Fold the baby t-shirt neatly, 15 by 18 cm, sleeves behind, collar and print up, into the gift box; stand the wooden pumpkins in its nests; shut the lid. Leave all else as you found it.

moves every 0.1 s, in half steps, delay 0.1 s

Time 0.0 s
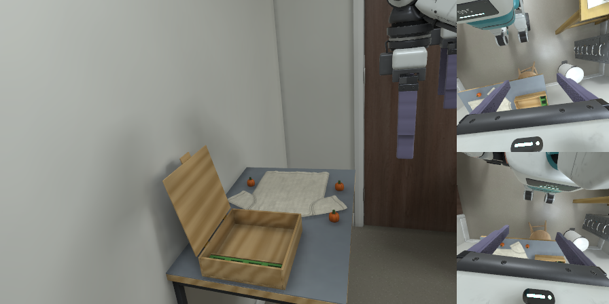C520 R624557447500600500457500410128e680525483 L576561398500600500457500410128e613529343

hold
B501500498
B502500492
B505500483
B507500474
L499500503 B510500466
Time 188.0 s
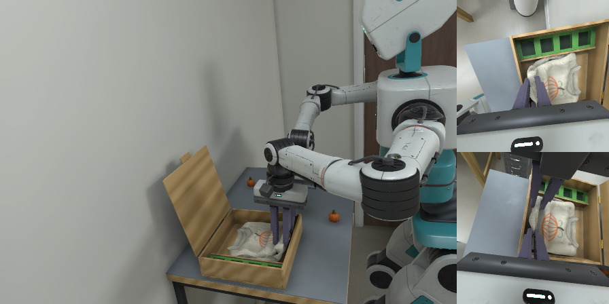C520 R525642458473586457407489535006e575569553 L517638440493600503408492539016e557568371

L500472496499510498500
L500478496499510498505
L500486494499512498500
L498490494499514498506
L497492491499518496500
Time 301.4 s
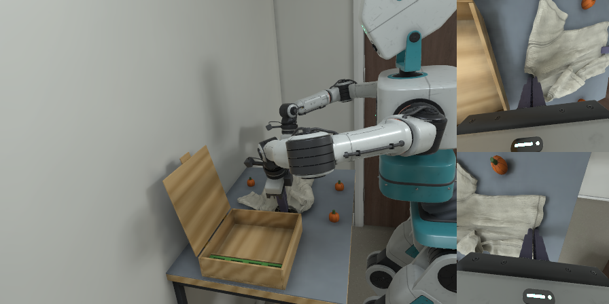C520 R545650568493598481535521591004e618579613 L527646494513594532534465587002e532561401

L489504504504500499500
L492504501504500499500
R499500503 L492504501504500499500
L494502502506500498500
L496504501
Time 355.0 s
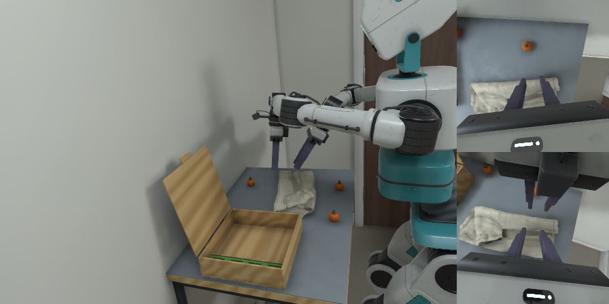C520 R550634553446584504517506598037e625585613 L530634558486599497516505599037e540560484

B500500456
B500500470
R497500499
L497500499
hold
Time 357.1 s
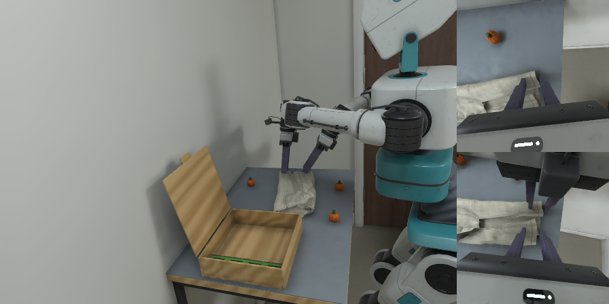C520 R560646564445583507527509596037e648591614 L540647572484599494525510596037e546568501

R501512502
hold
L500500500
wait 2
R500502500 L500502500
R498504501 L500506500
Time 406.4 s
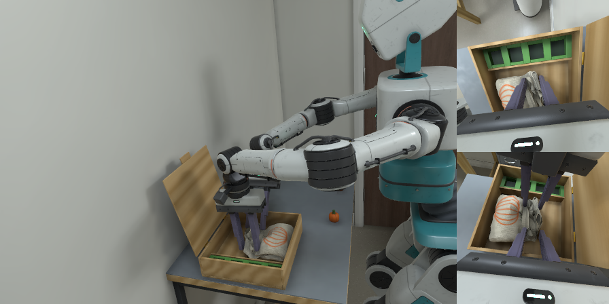C520 R501644467479581446407500536035e575581549 L495645445505600497407506536035e538563390

R493500503501500504500 L493500503501500504500
R493498503501500504500 L491498503501500504500
R491496503502500506500 L489498504501500504500
R489496506503500507500 L487496505502500506500
R487494505503500507500 L487494505502500506500
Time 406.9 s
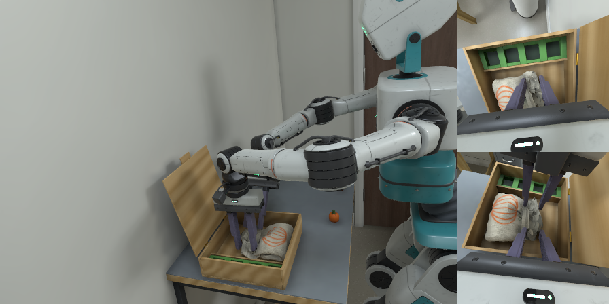C520 R499644468475581447407495536035e575581550 L493644446502600499407502536035e538563390

R487492505502500506500 L487490505502500506500
R489490506502500506500 L487490505503500507500e503492497
R493490505 L491490503502500506500e503490497
R494490502501502504500 L494488502501500504500
R498488501 L498490501501500504500
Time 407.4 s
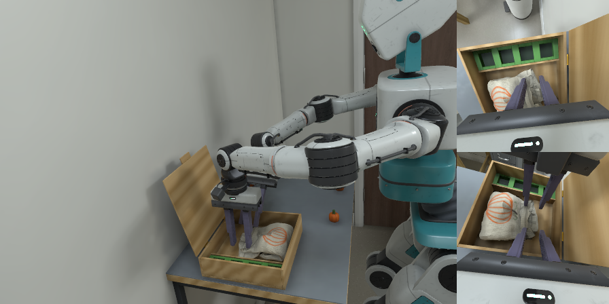C520 R496641469471580448407489535035e575579550 L489642447496600501407496536035e539561390

R501486502501500502500 L500488500501500504500
R503486501 L501484502501500504500
R503484501 L500482500
R503482503 L500482500501500502500
R506480504 L502482499501500504500
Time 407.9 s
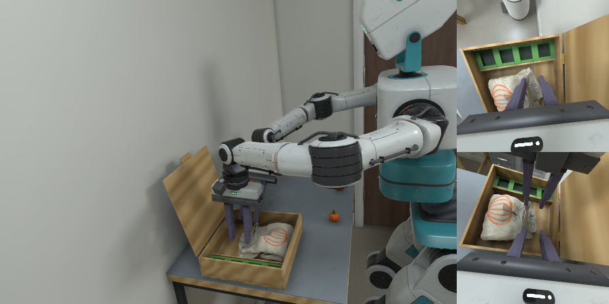C520 R496638470469580449408487536035e575576552 L489638448493600502407493536035e540561388

R508480504501500502500 L502480499
R508478504 L502476499501500502500
R510478503 L502474499
R512476504 L504474499
R514474503 L504474499
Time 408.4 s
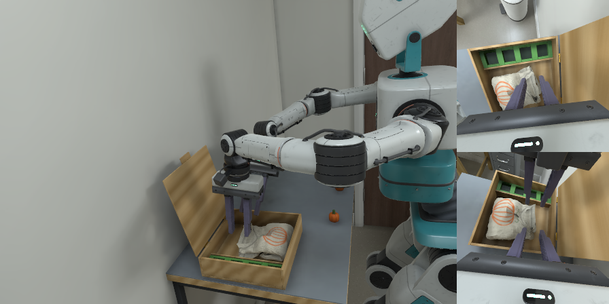C520 R498632471468580449408486536035e575573556 L490632448491600503407490536035e542559386

R513474501 L504474499501500502500
R509484501 L502484499
L500496500
hold
hold
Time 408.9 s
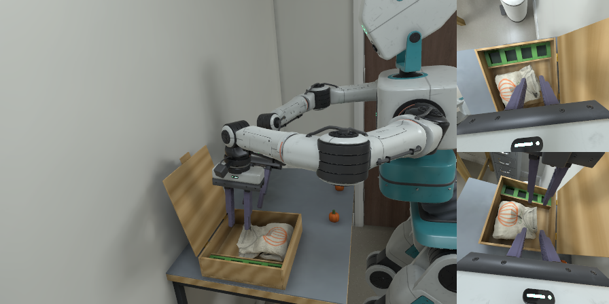C520 R501627471468580449408486536035e575569559 L490627447490599503407489536035e542558385

R514502491 L518502496502500499500
R525502482502498499500 L533502492
R529502481 L538502488
R530504483501500497500 L534504489
R526504484 L533506492
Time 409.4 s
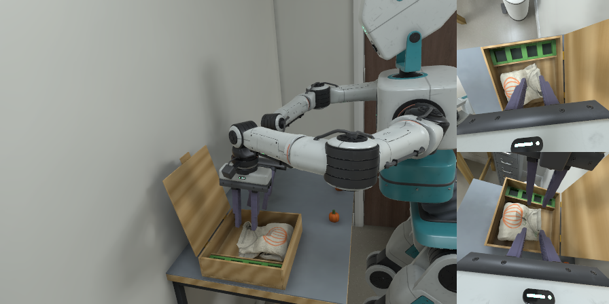C520 R505627468469580450407486535035e575568559 L496627446490599504407489536035e546560381

R524504485 L531506493
R522506485 L527508492
R519508489 L525510493
R517508489501500497500 L523510494
R515508490 L519510495
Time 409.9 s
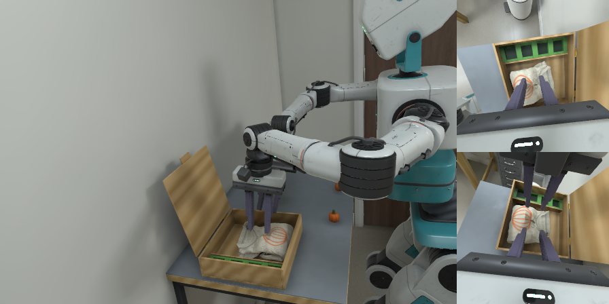C520 R512629464469581450407487535035e575567559 L504629443490599504407489536035e550562377

R514508491 L515512494
R512510491 L511512496
R510512492499500498500 L509514497
R509516495 L507516497
R507520495499500498500 L506520498
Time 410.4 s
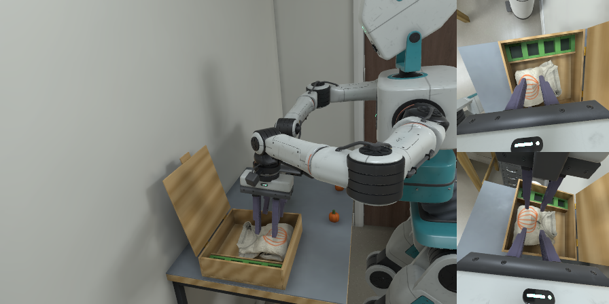C520 R515631462470582450407488535035e575567558 L508632442490599504407489536035e552563374

R505522496 L506522498
R504522499499500498500 L506522498
R502520499 L504520499
R502518499 L500518500
R502518499 L500518500
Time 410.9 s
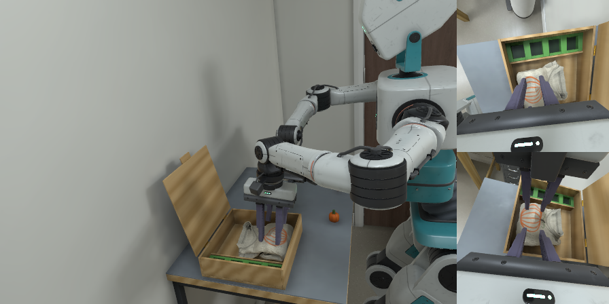C520 R517637461472582450407490536035e575570558 L510638442490599504407490536035e553565374

R502516499 L500516500
R500516500 L500516500
R500516500 L500514500
R500514500 L500514500
R500512500 L502514499e499498503
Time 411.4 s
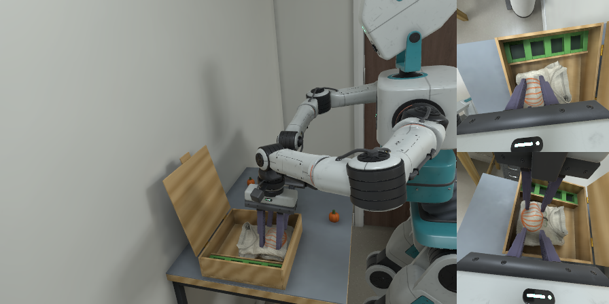C520 R517642461472582450407490536035e575573557 L510643442490599504407490536035e553566374

R500512500 L502514499e500496500
R500512500 L500512500e500496500
R500512500 L500512500e498502501
Le500500500
hold
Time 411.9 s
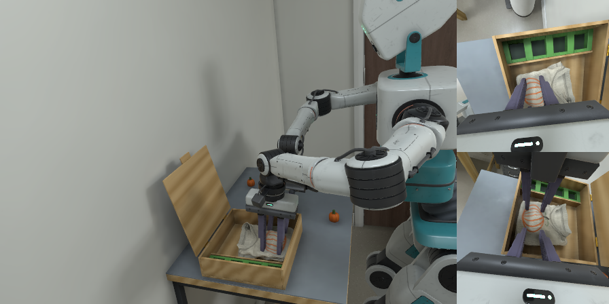C520 R517645461472582450407490536035e575575557 L510646442490599504407489536035e552565374

hold
hold
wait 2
R498502501 L500504500
R497504499
R499504498 L498504501
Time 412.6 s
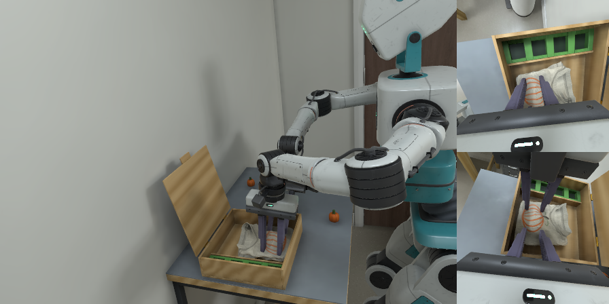C520 R517645461472582450407490536035e575575557 L510646442490599504407489536035e552565374

hold
L500504500
R499504498
L499504498
hold
L498506501
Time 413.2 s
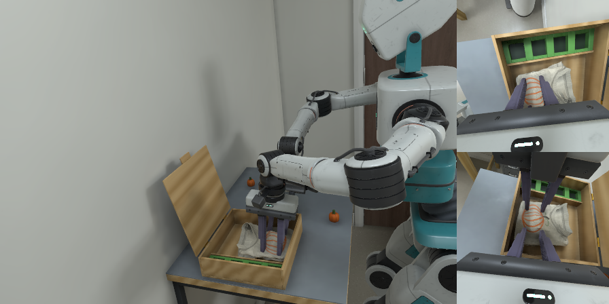C520 R517646460472582450407490536035e575575557 L510647442490599504407489536035e552565374

R499502498
hold
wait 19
L500500500
hold
hold
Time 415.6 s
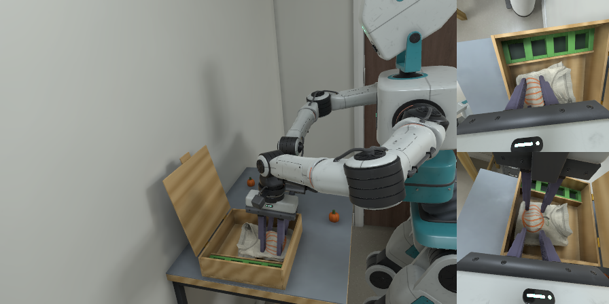C520 R517646460472582450407490536035e575576556 L510647442490599504407490536035e552565375

hold
L500500500
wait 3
R498502501500500500507 L498504501500500500507
R498502501500500500513 L497508499499500498513
R496502501499500498500 L496506500
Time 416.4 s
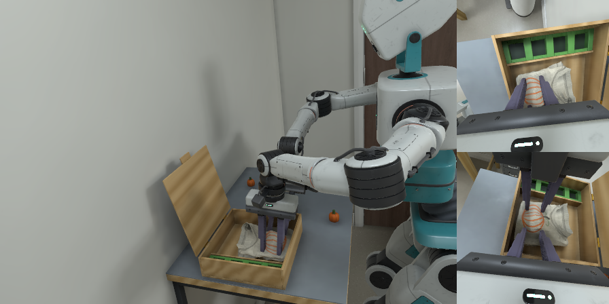C520 R517646460472582450407490535035e575576556 L510647442490599504407489536035e552565375

R492502501499500496519 L494504502499500498519
R490502502 L493504503499500496500
R494502502499500498507 L493504503499500496507
R494502502 L493504503
R493502503499500498507 L494504502499500498507
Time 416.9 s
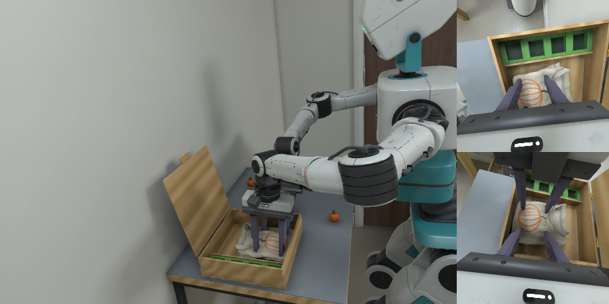C520 R515646461473582449407492535060e575577556 L508647442493600503407492536060e550565377

R493502503 L494502502
R493502503499500498506 L494504502499500498506
R493502503 L493504503
R493502503500500500507 L493504503499500498507
R491502503 L493502503
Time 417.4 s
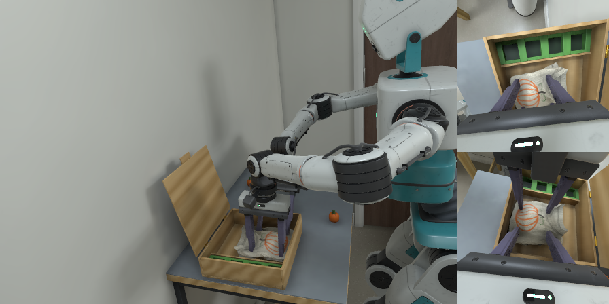C520 R513646461475582448407494536073e575578555 L506647443494600502407494536073e548564378

R493502503499500498506 L494502502500500500506
R493502503 L493502503500500500500
R493502503500500500507 L493504503499500498507
R491502503 L493502503
R493502503500500500506 L494502502500500500506
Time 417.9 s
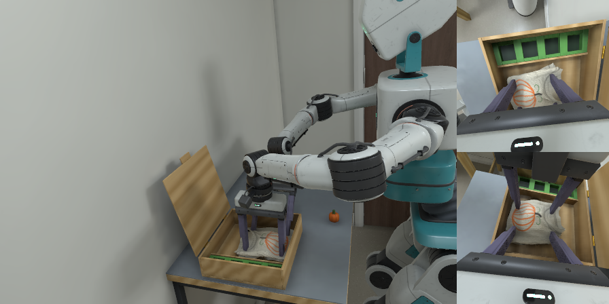C520 R511646462475582448407495536092e575579555 L504647444496600502407495535092e546564380

R493502503 L493502503
R494502502501500497507 L493504505500502500507
R493502503 L491502503499502498500
R492502501499500498506 L493502503499500498506
R493502503 L493502503
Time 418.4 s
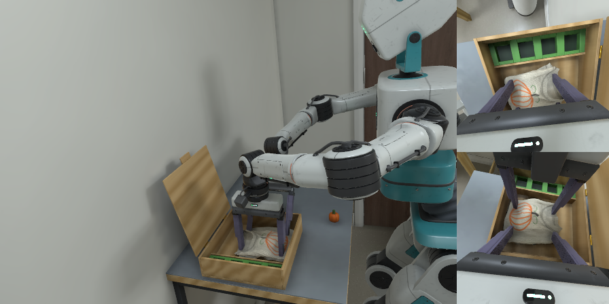C520 R510646463477582448407496536105e575579553 L503647444497600501407497536105e545563382

R494502502500500500506 L493504503500500500507
R491502503500500500500 L493504503
R493502503500500500507 L493504503499500498506
R493502503500500500500 L493502503
R493502503 L493502503
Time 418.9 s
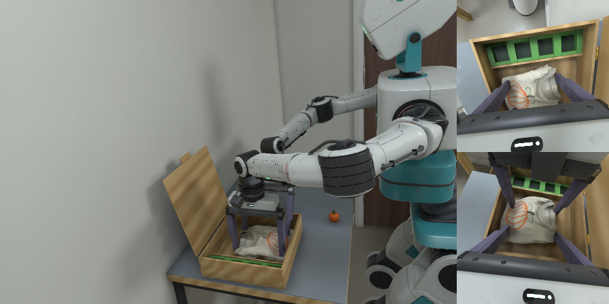C520 R508646464478582447407498536124e575580553 L501647445499600501407498536124e543563384

R493502503500500500500 L493502503
R494504502 L493502503500500500500
R496502501
R498502501500500500500
L498502501
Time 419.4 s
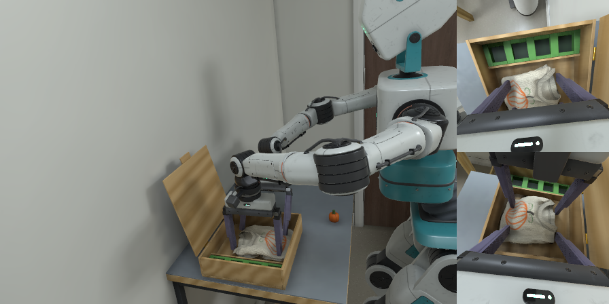C520 R507646464478582447407499536124e575581552 L500648446500600500407500536124e542563385

hold
hold
hold
R497500499503500501500 L500502500501500502500
R498500501503500503500 L500500500501500504500
R498498501505500507500 L498498501503500509500
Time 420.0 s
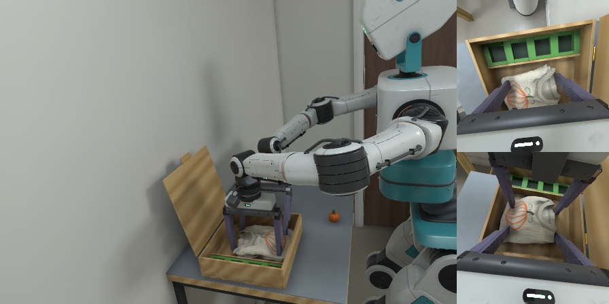C520 R506646464478582447407498536124e575581551 L500648446499600501407499536124e542563385

R498494501504500511500 L498496501505500513500
R500494500505500513500 L500494500505500513500
R500494500504502511500 L500496500504500511500
R499496498503500509500 L500496500503500509500
R499498498503500507494 L500496500503500509494
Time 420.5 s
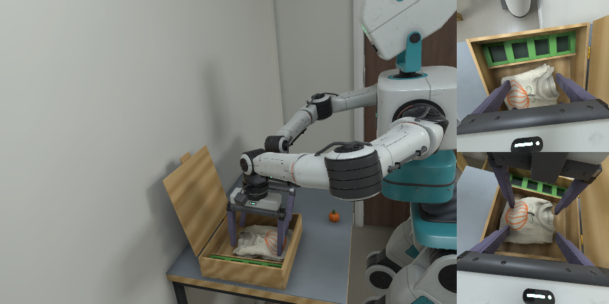C520 R507645464470582450407488536124e575578554 L500646446489599504407489536124e545564381

R500498500502500506500
R502500499501500504485 L500500500501500504485
R502502499 L501502497
R504502499501500502482 L505502496501500504480
R507500497 L507502497
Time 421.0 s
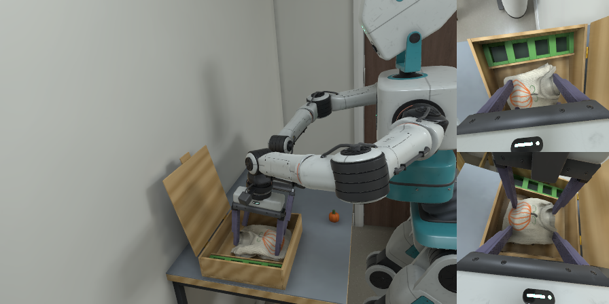C520 R507644464467581451408484536100e575576555 L500645445485599505408485536100e548564379

R509500497501500502491 L509502497501500502491
R511502496503500501500 L511502496503500501500
R511502494503500503496 L511502496503500503496
R511502494 L509502497
R509502497 L509502497
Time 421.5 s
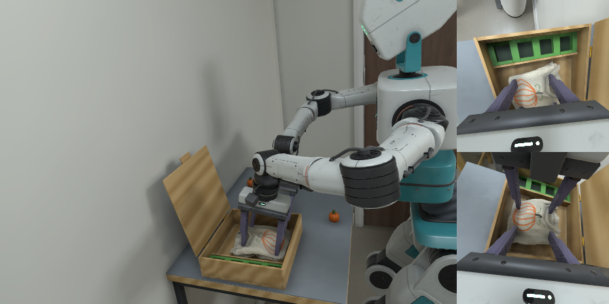C520 R510644463465581453408482536086e575574555 L503645444483598507408482536086e551565376

R506502498500500500497
L504504499499500498497
R502502499499500496500 L504504499499500496500
R502504499497500493500 L502504499498500494500
R500506500497500491500 L500504500495500493500
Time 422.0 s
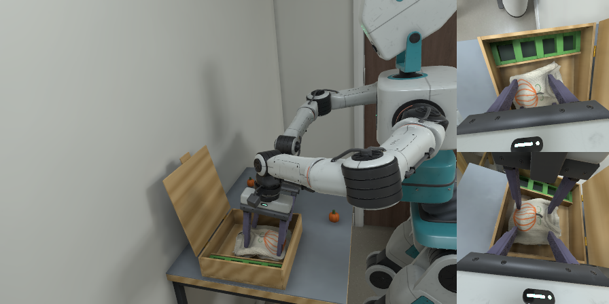C520 R511645463467581452408484536083e575574556 L504646444485599506408484536083e551565375

R500506500497500491500 L500506500494500489500
R500506500496500489500 L499508498495500487500
R500506500495500487500 L499506498495500487500
R500506500495500487500 L500506500495500487500e482490520
R500506500496500489500 L500506500496500489500
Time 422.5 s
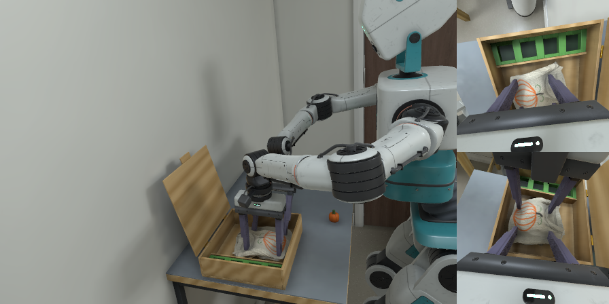C520 R511646463476582448407496536083e575578554 L504647444496600501407496536083e546564380

R499504498497500493500 L500504500498500494500
R499502498 L500502500499500498500
hold
hold
hold
hold
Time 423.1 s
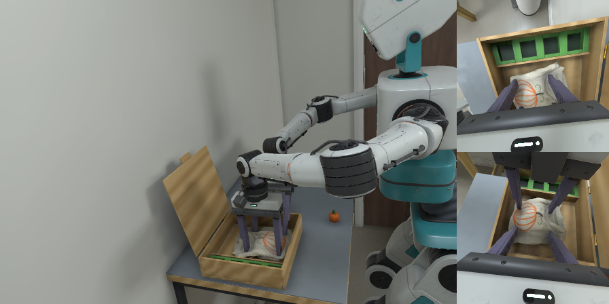C520 R511646462480582447407500536083e575580553 L504647444500600500407500536083e544563383

hold
hold
R500502500 L500504500
R499504498
R499506496 L500504500
R499506496
R499506498 L500506500
R499506498
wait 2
R499506498
R499506498500500500496 L500506500500500500496
hold
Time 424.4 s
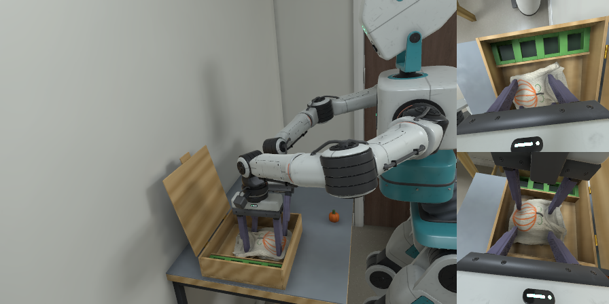C520 R511647462480582447407500536083e575580552 L504648444500600500407500536083e544563383

hold
hold
hold
hold
R499508498
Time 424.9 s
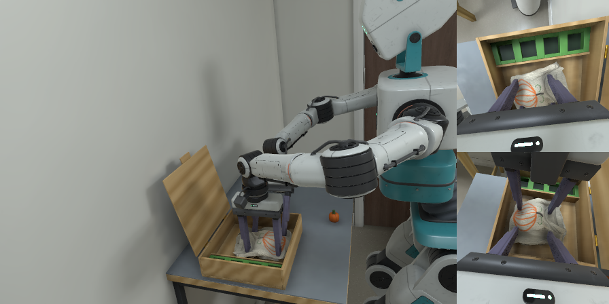C520 R511647462480582447407500536079e575581552 L504648444500600500407500536079e544563383

hold
R500506500500500500496 L500506500500500500496
R498506501 L498506501
R496508500500500500492 L496506500499500498496
R494508500 L494506500
R494506502502500499490 L494506502500500500496
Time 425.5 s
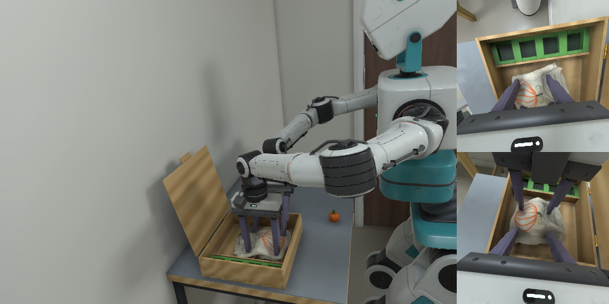C520 R511647462480582446407500536071e575581552 L504648444500600500407501536072e544563383

R494506502 L494506502
R494508502502500499497 L496506501500500500495
R494508502 L494506502
R494508502500500500496 L494508502500500500496
R494508502 L494506502
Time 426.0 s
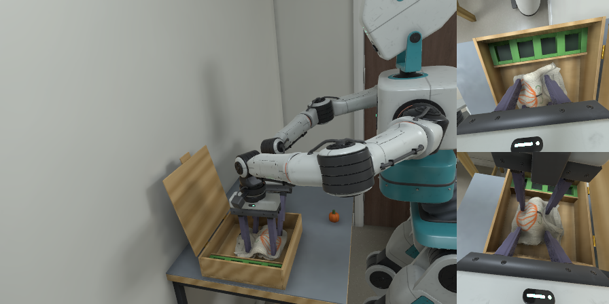C520 R509647462480582447407501536060e575581551 L503648445500600500407500536060e543563384

R494508502502500499496 L494506502500500500496
R493508503
R493508503502500499495 L494506502502500499496
hold
R494508502 L494506502500500500500
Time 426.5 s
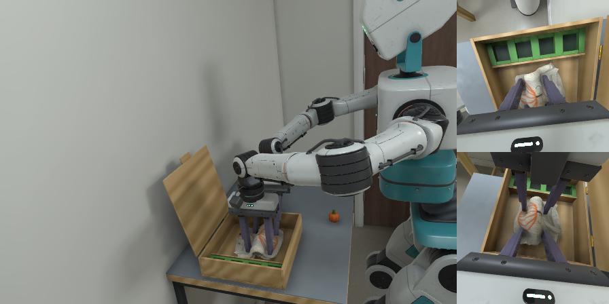C520 R508647462480582446407501536052e575581550 L502648445501600500407500536053e542563385

R493508505 L493506503
R493508505
hold
L496506500
hold
hold
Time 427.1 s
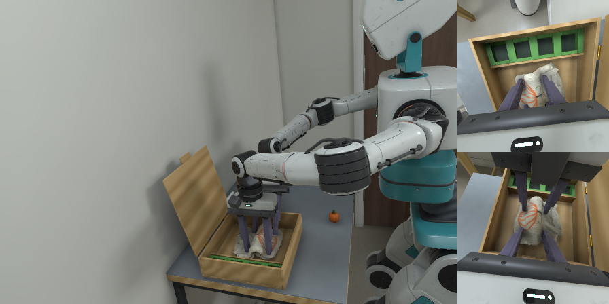C520 R508647463480582446407501536052e575582550 L501648445501600500407501536053e542563385

R496506501501502502493 L496504501501500502492
R496502501501502504490 L496500501501500502490
R497498503 L496496501500500500490
R496492501500500500490 L498492501
R497488499500500500500 L498490501
